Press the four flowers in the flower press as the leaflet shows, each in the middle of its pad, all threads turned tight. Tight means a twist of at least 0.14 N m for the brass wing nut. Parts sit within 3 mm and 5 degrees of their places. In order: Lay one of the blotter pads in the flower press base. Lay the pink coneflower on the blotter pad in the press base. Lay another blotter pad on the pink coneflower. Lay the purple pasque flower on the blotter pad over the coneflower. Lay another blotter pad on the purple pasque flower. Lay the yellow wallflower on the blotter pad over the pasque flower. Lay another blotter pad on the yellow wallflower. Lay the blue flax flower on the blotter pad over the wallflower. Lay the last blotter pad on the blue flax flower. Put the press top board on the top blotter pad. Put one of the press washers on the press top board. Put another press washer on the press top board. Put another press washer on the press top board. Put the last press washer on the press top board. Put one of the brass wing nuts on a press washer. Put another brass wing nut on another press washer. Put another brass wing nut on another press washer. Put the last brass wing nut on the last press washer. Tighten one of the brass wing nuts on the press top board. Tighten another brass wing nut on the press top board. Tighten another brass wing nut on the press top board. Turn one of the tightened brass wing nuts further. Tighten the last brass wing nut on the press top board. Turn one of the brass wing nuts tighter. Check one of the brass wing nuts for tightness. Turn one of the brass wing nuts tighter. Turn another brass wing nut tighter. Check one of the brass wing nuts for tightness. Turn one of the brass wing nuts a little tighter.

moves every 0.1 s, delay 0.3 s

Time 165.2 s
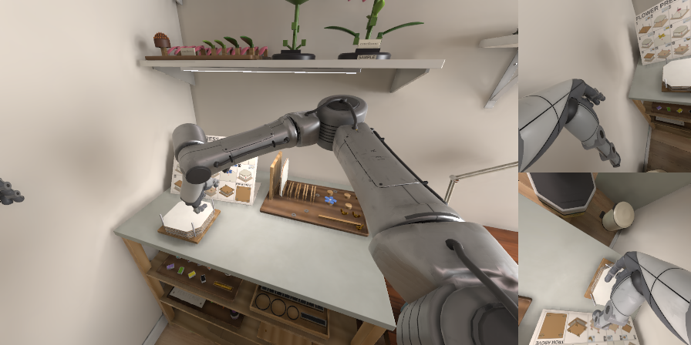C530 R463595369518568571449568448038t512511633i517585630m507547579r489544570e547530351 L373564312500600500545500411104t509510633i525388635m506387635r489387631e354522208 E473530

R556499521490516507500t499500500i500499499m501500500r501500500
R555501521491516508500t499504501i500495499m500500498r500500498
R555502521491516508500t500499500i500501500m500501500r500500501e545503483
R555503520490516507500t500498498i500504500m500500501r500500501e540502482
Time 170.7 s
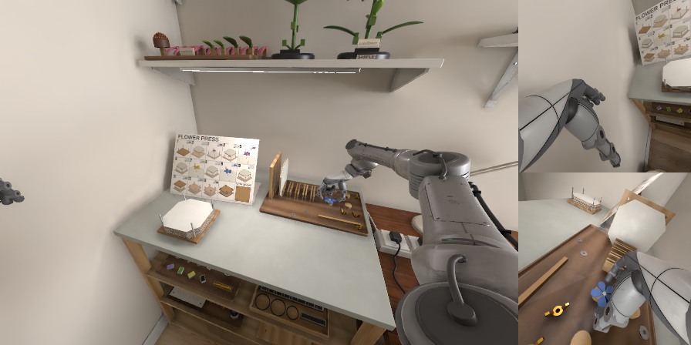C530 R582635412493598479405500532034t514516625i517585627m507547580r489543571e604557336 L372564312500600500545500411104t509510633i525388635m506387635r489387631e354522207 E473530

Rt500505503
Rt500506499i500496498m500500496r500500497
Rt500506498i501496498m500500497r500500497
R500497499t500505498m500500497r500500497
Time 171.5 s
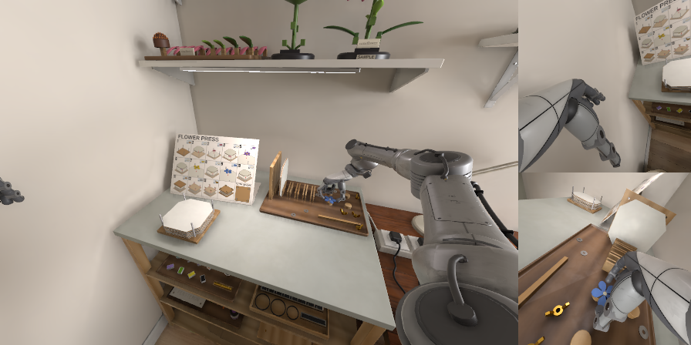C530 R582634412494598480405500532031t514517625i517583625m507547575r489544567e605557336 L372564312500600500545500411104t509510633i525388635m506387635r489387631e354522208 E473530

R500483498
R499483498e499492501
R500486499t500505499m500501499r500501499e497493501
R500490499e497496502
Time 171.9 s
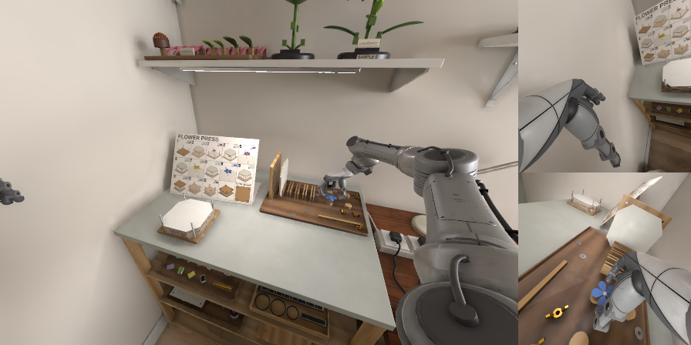C530 R582630412494598480405500532031t514517625i517583624m507547572r489544564e606554335 L372564312500600500545500411104t509510633i525388635m506387635r489387631e354522207 E473530

hold
R499497498
hold
hold
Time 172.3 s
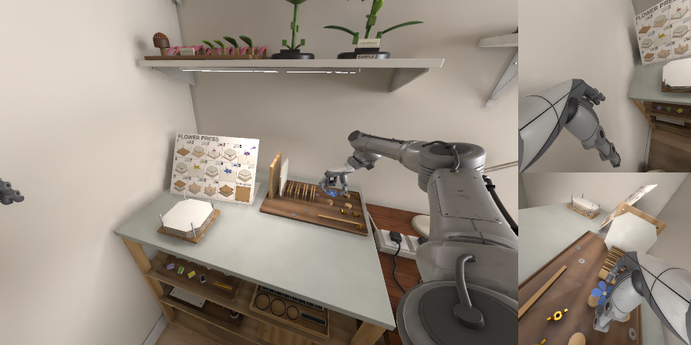C530 R582625412494598480405500532032t514517625i517583624m507548570r489545562e607551335 L372564312500600500545500411104t509510633i525388635m506387635r489387631e354522208 E473530

hold
R495497495500499500500
R488495491501497501500
R477492486502495501500
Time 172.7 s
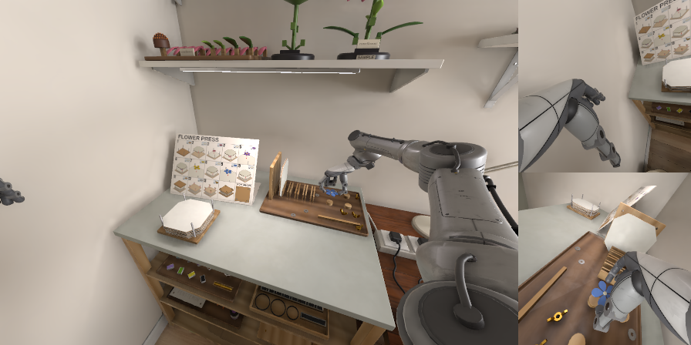C530 R582625412494598480405500532032t514517625i517583624m507548570r489545562e607551334 L372564312500600500545500411104t509510633i525388635m506387635r489387631e354522208 E473530

R468489480503492501500
R459486476504490501500
R454485475504489501500e504486494
R450485476504489502500e500488498
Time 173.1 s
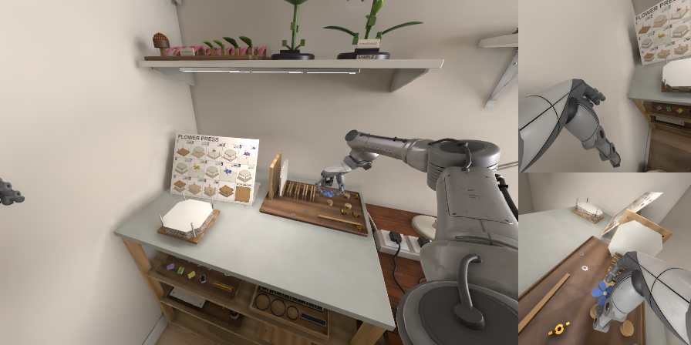C530 R575623408494598481404499526032t514517625i517583624m507548570r489545562e609549332 L372564312500600500545500411104t509510633i525388635m506387635r489387631e354522207 E473530

R448486477504489502500e497492501
R448486479504489501500e494495504
R448487480504489501500e490497508
R448487482504489502500e486498512
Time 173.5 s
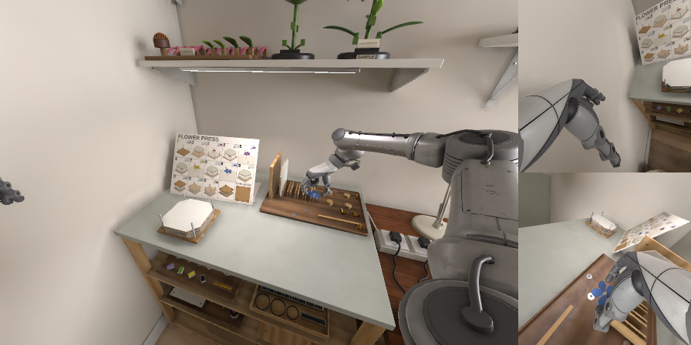C530 R556617399495599487401497511032t514517625i517583624m507548570r489545562e612542329 L372564312500600500545500411104t509510633i525388635m506387635r489387631e354523208 E473530

R447488482503489501500
R446489483503490501500
R446489484503490501500
R447490486503491501500e473501519
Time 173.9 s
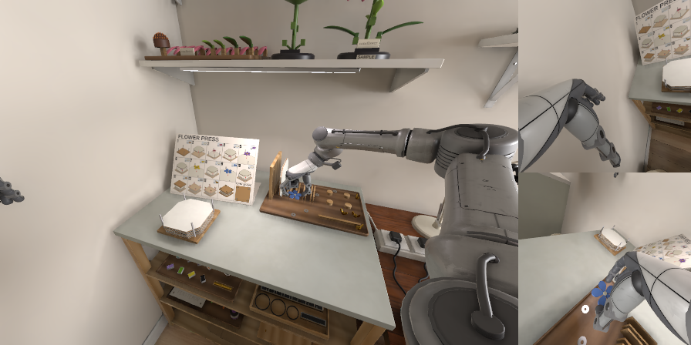C530 R533612391496600492400495494032t514517625i517583624m507548570r489545562e609540331 L372564312500600500545500411104t509510633i525388635m506387635r489387631e354522208 E473530

R446490487503491500500e468499520
R445491488502492500500e464501521
R445492488502492500500e461503521
R445493490501493500500e458503520
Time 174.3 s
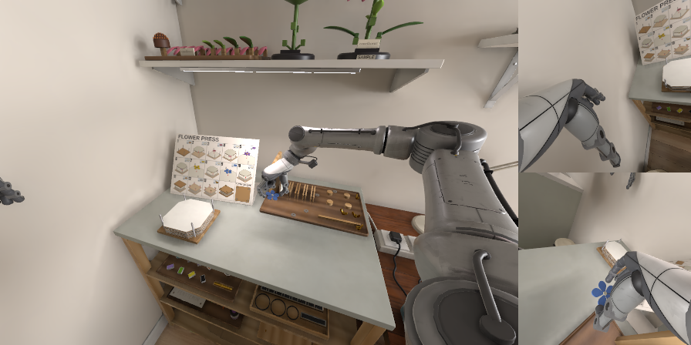C530 R511609385497600495402496480032t514517625i517583624m507548570r489545562e601540337 L372564312500600500545500411104t509510633i525388635m506387635r489387631e354522208 E473530

R446494491501493500500e455504519
R445495492501494500500e452503517
R445497493501495499500
R445499495500496499500
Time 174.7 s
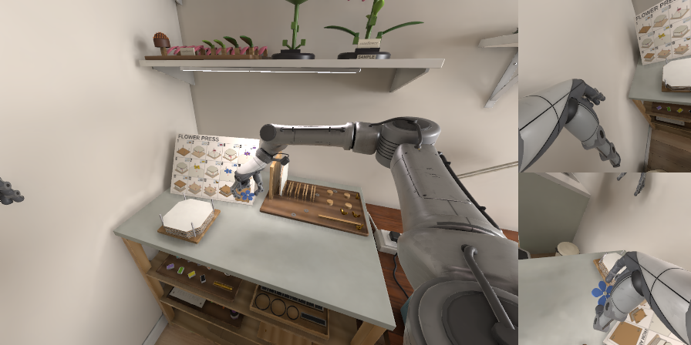C530 R487606381498600496405497469032t514517625i517583624m507548570r489545562e585540346 L373564312500600500545500411104t509510633i525388635m506387635r489387631e354522208 E473530

R445500496499496499500
R445503499499496499500e439509506
R447506501499497499500e436510503
R450509503499497499500e437514498
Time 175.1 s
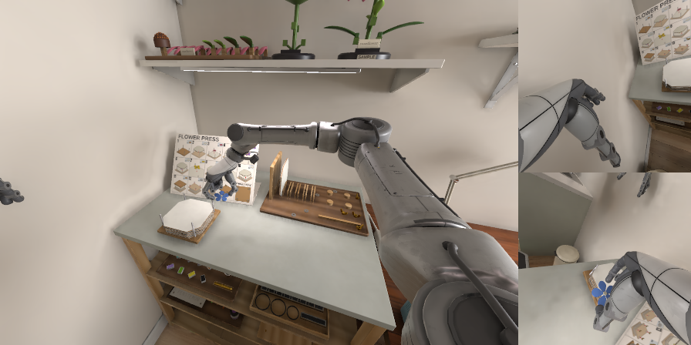C530 R464605379500600496408499462032t514517625i517583624m507548570r489545562e565542352 L373564312500600500545500411104t509510633i525388635m506387635r489387631e354522208 E473530

R456510505499498500500e441517495
R465511506499498500500e446516492
R475511506
R485508504500500500500
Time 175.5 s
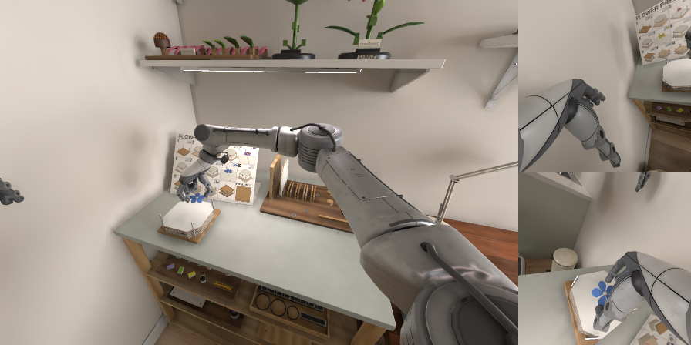C530 R442608380503600493410500457032t514517625i517583624m507548570r489545562e539546353 L373564312500600500545500411104t509510633i525388635m506387635r489387631e355522207 E473530

R494505502500500500500
R499501501
hold
hold
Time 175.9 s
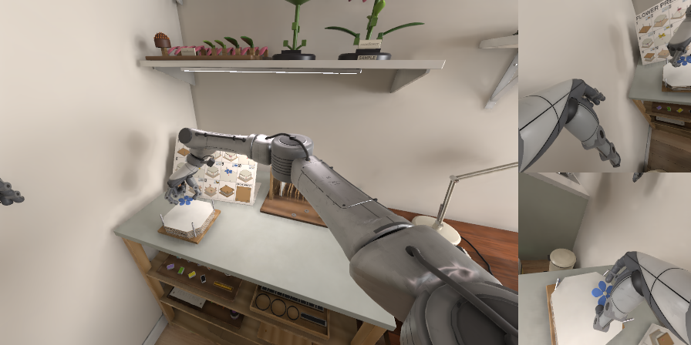C530 R432613382504600492410500456032t514517625i517583624m507548570r489545562e522551350 L373565312500600500545500411104t509510633i525388635m506387635r489387631e355522207 E473530

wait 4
R503499500
R504499500
hold
hold
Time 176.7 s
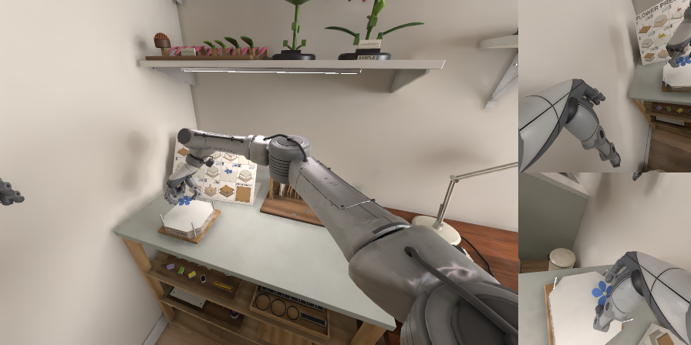C530 R431613382504600492410500455032t514517625i517583624m507548570r489545562e521552350 L373564312500600500545500411104t509510633i525388635m506387635r489387631e355522207 E473530

hold
R502502498
R502505498
R503511498
R503516498
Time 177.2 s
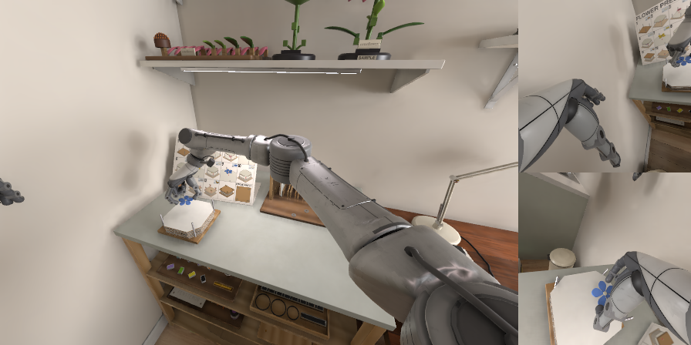C530 R432613383503600492410500455032t514517625i517583624m507548570r489545562e521552350 L373564312500600500545500411104t509510633i525388635m506387635r489387631e355522207 E473530

R503519498
R503519498
R502516498
R502512498
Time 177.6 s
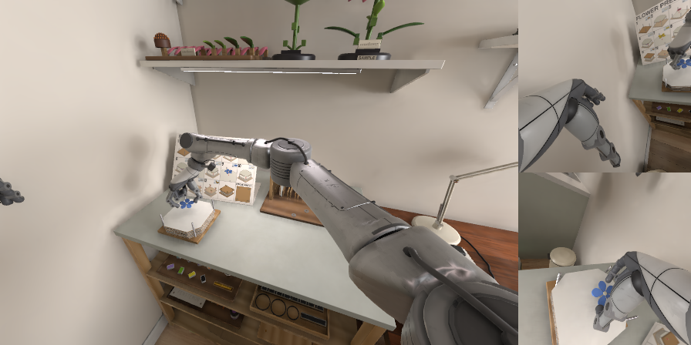C530 R432618382503600492410500455032t514517625i517583624m507548570r489545562e522555350 L373564312500600500545500411104t509510633i525388635m506387635r489387631e355522207 E473530

R502507499
R502503499
R501501499
hold
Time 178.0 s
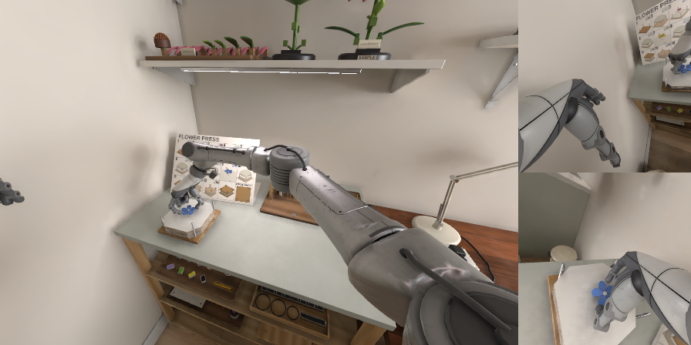C530 R432625382503600492410500455032t514517625i517583624m507548570r489545562e521559350 L373564312500600500545500411104t509510633i525388635m506387635r489387631e355522207 E473530

hold
hold
hold
hold
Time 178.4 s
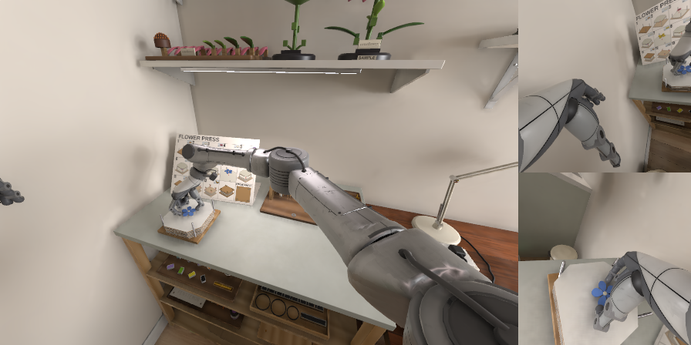C530 R432626382503600492410500455032t514517625i517583624m507548570r489545562e521560350 L373564312500600500545500411104t509510633i525388635m506387635r489387631e355522207 E473530

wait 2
R501498499t500502500i500498500
R501497499t500499500i500499500
R501496499t500499501i500501501
R502496499i500501501
R502494499t500500502i500501502
R502491499i500501502e494495499
R502483499t499499502i500502502e496489499
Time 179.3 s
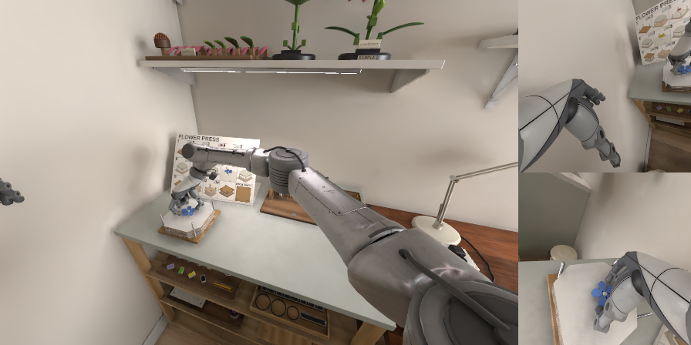C530 R432625382503600492410500455034t514516625i517583625m507548570r489545562e521560350 L373564312500600500545500411104t509510633i525388635m506387635r489387631e355522207 E473530

R501475499i500502502m500500502r500499502
R502473498i500502501m500499506r500499505
R502478498t500499500m500500507r500499506
R502486499i500501500m500500506r500499506
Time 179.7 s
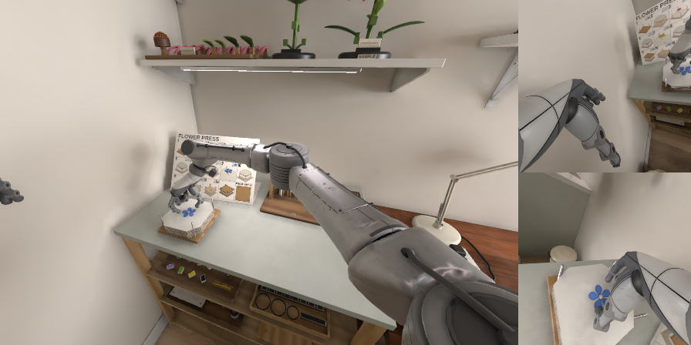C530 R432621382503600492410500455035t513516627i516585627m507548570r489545562e521556350 L373564312500600500545500411104t509510633i525388635m506387635r489387631e355522207 E473530

Rm500500504r500499504
Rm500500503
Rr500500501
Rr500500501
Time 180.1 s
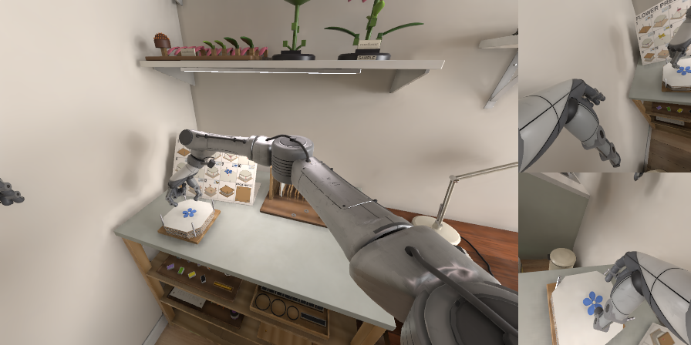C530 R432613382503600492410500455037t513514628i516587628m507547577r489544568e522552350 L373565312500600500545500411104t509510633i525388635m506387635r489387631e355522207 E473530

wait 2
Rt500499500i500501501m500500501
Rt499495504i501507505m499500513
Rt497486506i504516507m498515537
Rt497482505i505517505m499539550
Rt497483502i506513502m501562540
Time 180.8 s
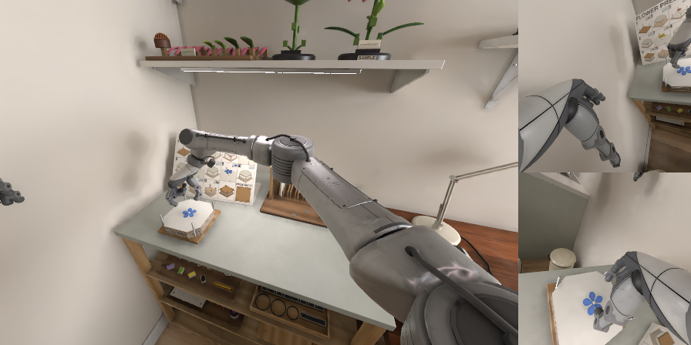C530 R432613382503600492410500455038t513514628i516588629m507547580r490543571e522552350 L373565312500600500545500411104t509510633i525388635m506387635r489387631e355522207 E473530

Rt498489500i506505501m502546519
Ri504505499m501527502
Rm500511499
Rt500499500
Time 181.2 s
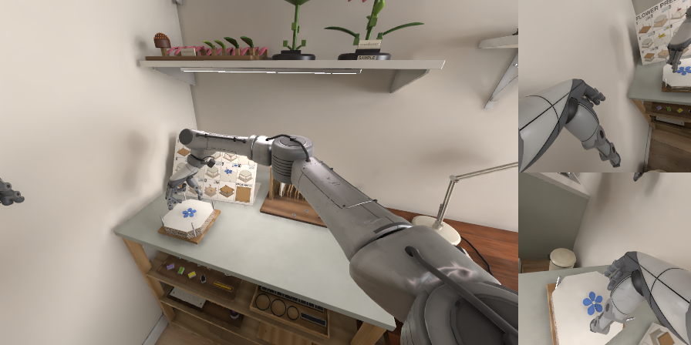C530 R432613382503600492410500455083t510496634i521607635m505583632r490543571e522552350 L373565312500600500545500411104t509510633i525388635m506387635r489387631e355522207 E473530

L502496499
L501492499
L501484499
L501475500
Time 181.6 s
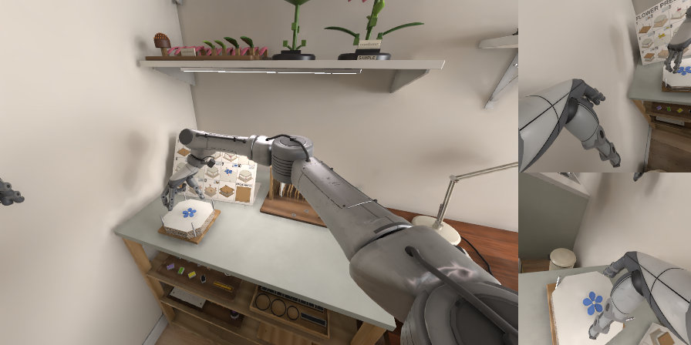C530 R432613382503600492410500455103t509490633i525608636m507612635r490543571e522552350 L373565312500600500545500411104t509510633i525388635m506387635r489387631e355522207 E473530

L500468500
L500466499
L500471499
L501480500
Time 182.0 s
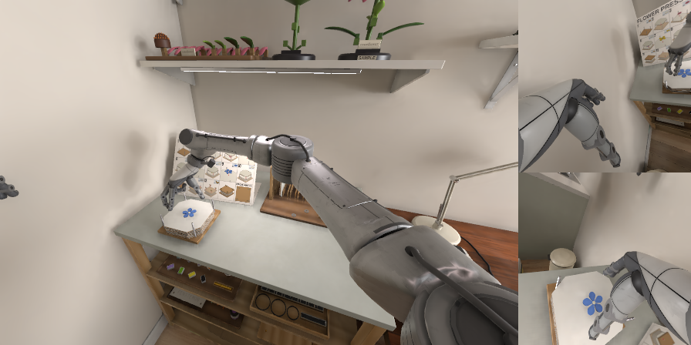C530 R432613382503600492410500455104t509490633i525608636m507613635r490543571e523552350 L373559312500600500545500411104t509510633i525388635m506387635r489387631e355521208 E473530

L501488500
hold
L501498499
hold
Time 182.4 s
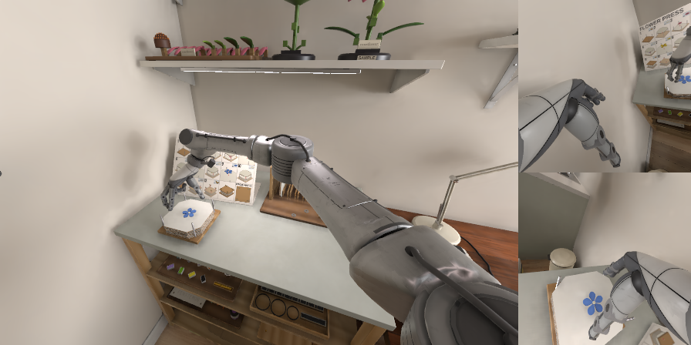C530 R432613382503600492410500455104t509490633i525608636m507613635r490543571e522552350 L372547312500600500545500411104t509510633i525388635m506387635r489387631e356518209 E473530

hold
hold
hold
L503499500
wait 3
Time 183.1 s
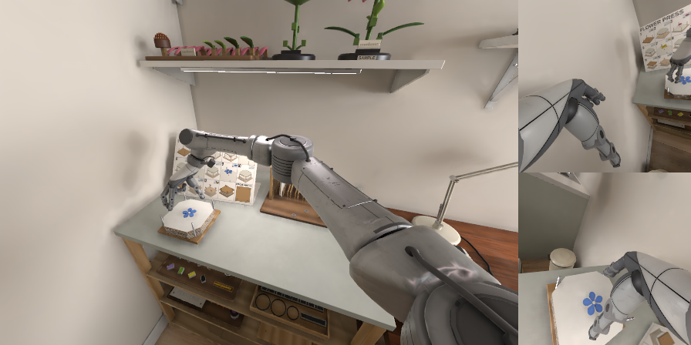C530 R432613382503600492410500455104t509490633i525608636m507613635r490543571e522552350 L372546312500600500545500411104t509510633i525388635m506387635r489387631e356518209 E473530

R506496501499501501500t501506500i501501499m500495500
R513492504497502503500t501509501i501498499m500492500
R525485509494503507500t502511501i501495499m500489501
R536480512491504509500t502510500i500494498m500489500e532501507
R544475515489506510500t502511500i500493499m500489500
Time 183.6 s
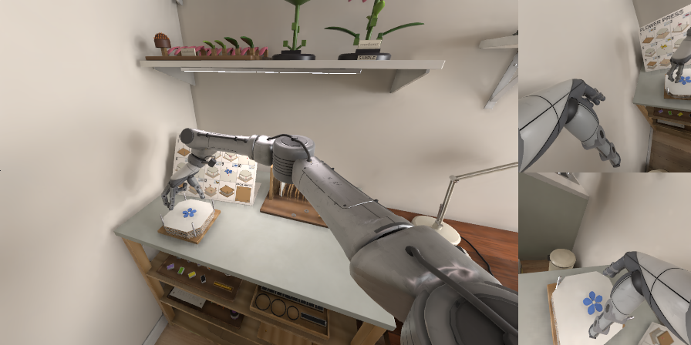C530 R433612382503600491410498456099t509493633i525606637m506610635r490543571e523552350 L372546312500600500545500411104t509510633i525388635m506387635r489387631e357518209 E473530

R549472516489508511500t502510500i500492500m500489500
R552472515490509510500t502510500i500490500m500489500
R553473514491509509500t502511500i500489500m500489500e547498500
R553474514493510507500t502510500i500489500m500489500e546495497
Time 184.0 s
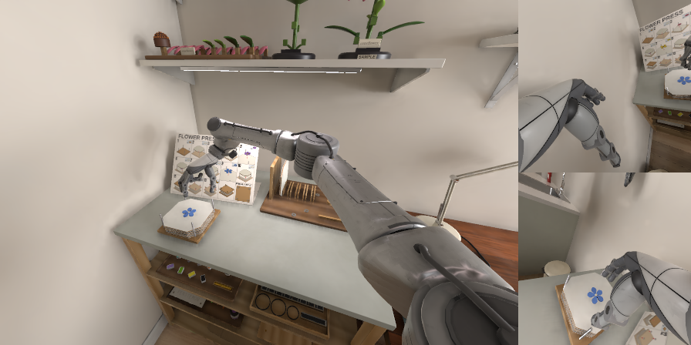C530 R447603388489597479408481464075t511507634i526599635m506596635r490543571e538551353 L372546312500600500545500411104t509510633i525388635m506387635r489387631e356518209 E473530

R552476515495511505500t502509500i500489500m500489500e544493494
R553477515497512504500t501509500i500489500m500489500e545498492
R553479515498512503500t501509500i500489500m500489500e543503490
R553481516500512502500t501509500i500489500m500490500e540500488
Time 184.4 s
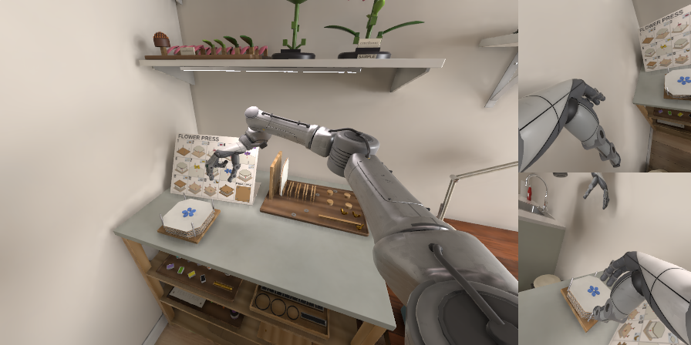C530 R468592394473592472408467480049t513519634i526585635m506582635r490543571e561550353 L372546312500600500545500411104t509510633i525388635m506387635r489387631e356518209 E473530

R552483517502513502500t501508500i500495500m500495500e538493486
R552486518504513502500t500502500i500495500m500497500e536491484
R552490520505513501500t500503500i500496500e531492485
R551494524505513500500t500500499i500499500e525495486
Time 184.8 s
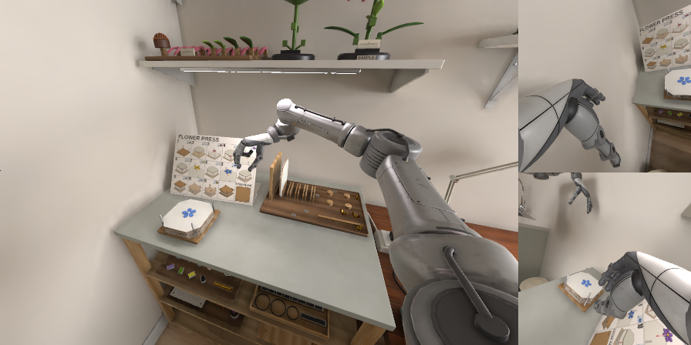C530 R490584401465590476407463498025t515529634i526571635m506569635r490543571e581549348 L372546312500600500545500411104t509510633i525388635m506387635r489387631e356518209 E473530

R548499527506513500500t500506499i499498499m500497499r500500498e520499488
R544507530507513500500t500501500i500499500m501500500r499500500e514502492
R539513531507512500500t500501500i500498500m500499500e507505497
R533517532506511500500t500504499i500496499m500498499r500501498
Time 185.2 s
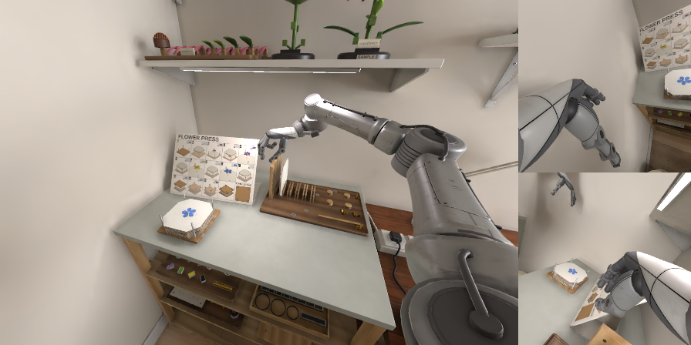C530 R511580412460591490409461513019t516533634i526568635m506568635r490543571e596545341 L372546312500600500545500411104t509510633i525388635m506387635r489387631e356518210 E473530

R525520529506509500500t500499500i500501500m500501500r501500501
R517520524505507500500t500502500i500499500m500499500r501500500
R511516519504506500500t500503500i500499500m500498500r500500497
R506510512503504500500t500504499r500500497
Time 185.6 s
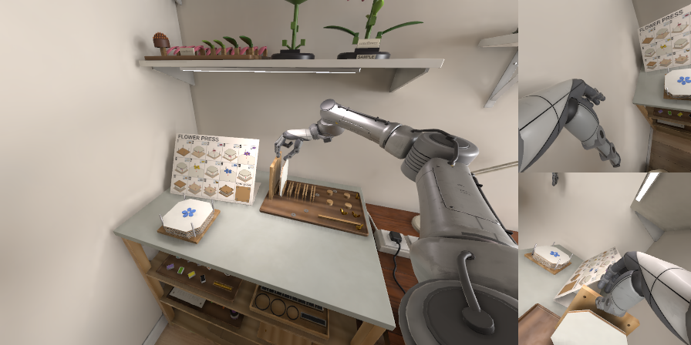C530 R527586426459591505412459525013t516536633i525565635m507565635r489544570e600547338 L372546312500600500545500411104t509510633i525388635m506387635r489387631e356518210 E473530

R503506506t500498501i500502501m500502501r500500502
Rt499496501i500503501m500503501
Rr500500503
hold
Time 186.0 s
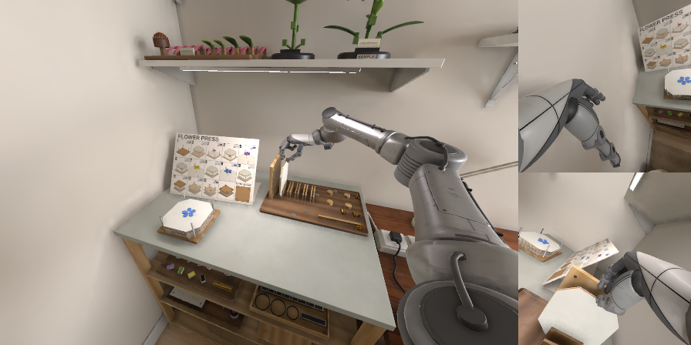C530 R531593434459590512414457529009t517539633i525564635m507564634r489544568e599552340 L372546312500600500545500411104t509510633i525388635m506387635r489387631e356518209 E473530

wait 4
R498499498
hold
hold
hold
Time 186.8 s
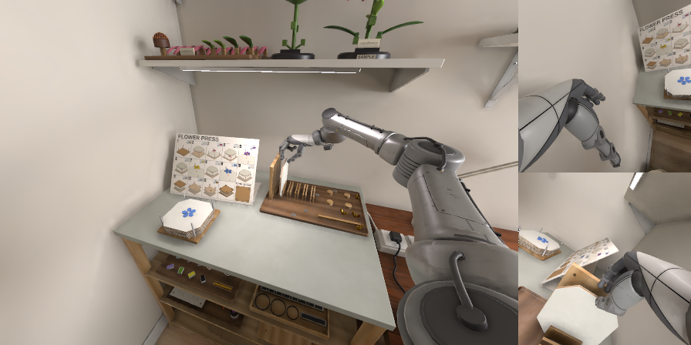C530 R532593434459591513414458529017t516534634i525567636m507567636r490543571e598552340 L372546312500600500545500411104t509510633i525388635m506387635r489387631e356518210 E473530

R500500498
R499503498501501499500
R499506498
R499510498
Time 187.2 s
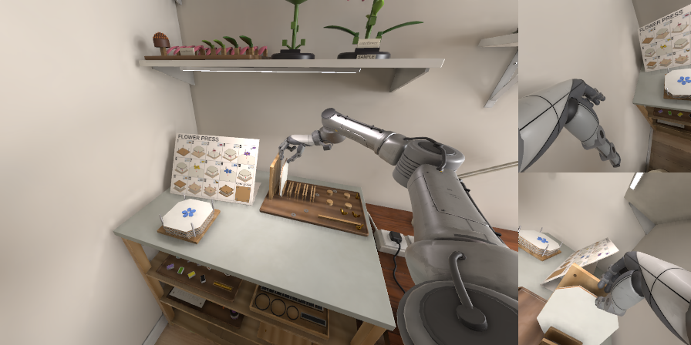C530 R531593434459591513414458529017t516534634i525567636m507567636r490543571e598552340 L372546312500600500545500411104t509510633i525388635m506387635r489387631e356518210 E473530

R500512498
R500512498
R500508498
R499504498
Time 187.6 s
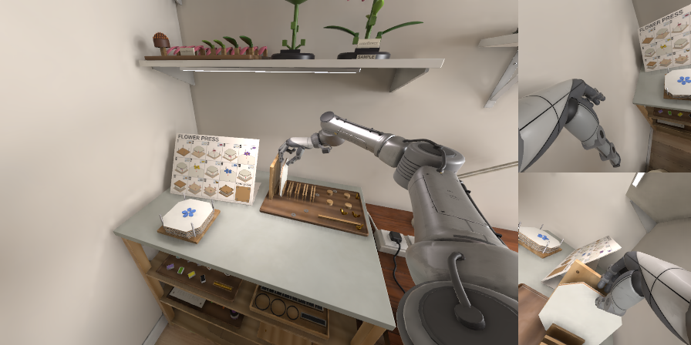C530 R531597434460591514414458529017t516534634i525567636m507567636r490543571e599553340 L372546312500600500545500411104t509510633i525388635m506387635r489387631e356518210 E473530

hold
R500500498
R500499499
R500499499
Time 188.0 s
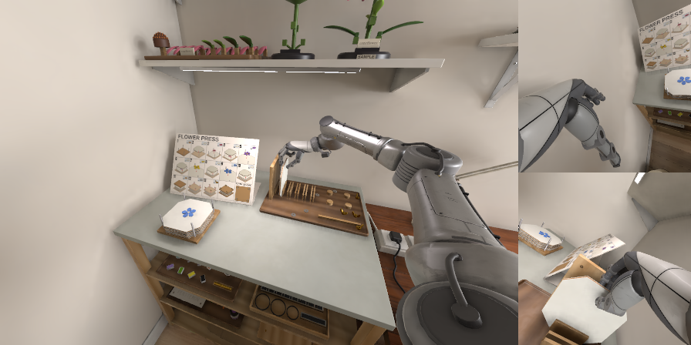C530 R531600434460591514414458529017t516534634i525567636m507567636r490543571e599555340 L372546312500600500545500411104t509510633i525388635m506387635r489387631e356518210 E473530

Rt500501500i500497500m500498500
Rt501504500i500494500m500495500
Ri500494500m500495500
Rt501504500i500494499m500494499
Rt501504501i500494500m500494500
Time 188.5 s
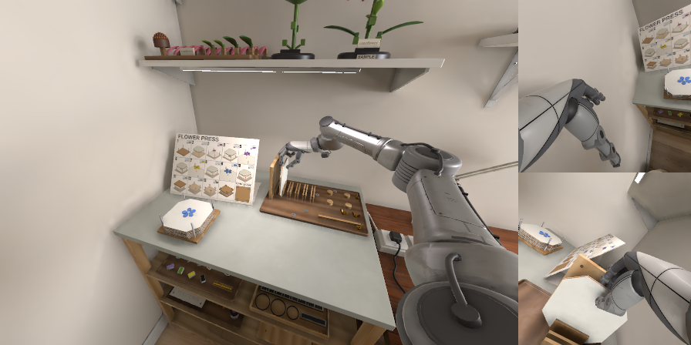C530 R531601434460591514414458529015t516535634i525566636m507566636r490543571e599556340 L372546312500600500545500411104t509510633i525388635m506387635r489387631e356518210 E473530

Rt501504500i500494500m500495500
Rt500502499i500499499m500499499
Rt501507497i499497498m500498498r500500498
Rt501513495i498495497m500496497r500500497
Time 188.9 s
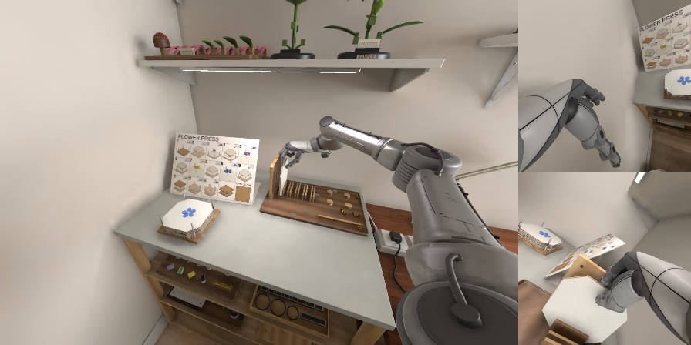C530 R531600434460591514414458529005t516538635i526560636m507560636r490543571e599555340 L372546312500600500545500411104t509510633i525388635m506387635r489387631e356518210 E473530

Rt501514495i498494497m500494497r500500497
Rt501514496i498493498m499493497r500500497
Rt501513496r500500497
Rt501513496i499493498r500500497
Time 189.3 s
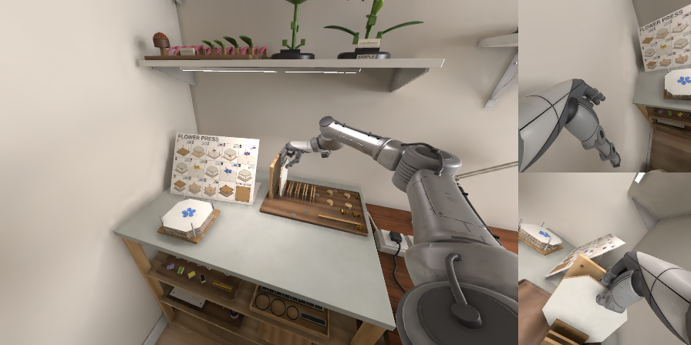C530 R531601434460591514414458529003t517540634i525559635m507560635r490543569e599555340 L372546312500600500545500411104t509510633i525388635m506387635r489387631e356518210 E473530

R500496498t501513496i499493497r500500497
R500494499500500499500t501513496r500501497
R499490499500500498500t501513495r500501497
R498487499499500495500t501513496r500501497e492488504
